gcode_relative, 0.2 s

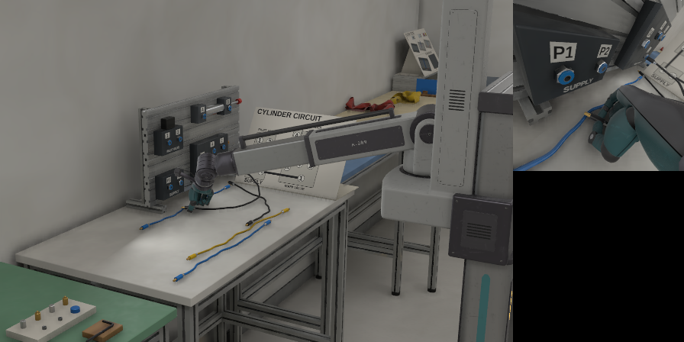R 815 84 -5, 27 12 -95, 41 -91 0, 0, tips 18 37 103, 19 57 103, 7 32 75, -8 28 68, -16 30 59. Base. Camera -485 2124 809, 44 -86 -27, -89 -46 0

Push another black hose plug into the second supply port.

G91 G1 X1.2 Y0.6 Z10.5 A1.5 B-3.9 C-0.9 S0.4
M100 (middle) 0.0 0.6 -1.2
M100 (ring) 0.1 0.4 -1.8
M100 (little) -0.7 1.0 -1.2
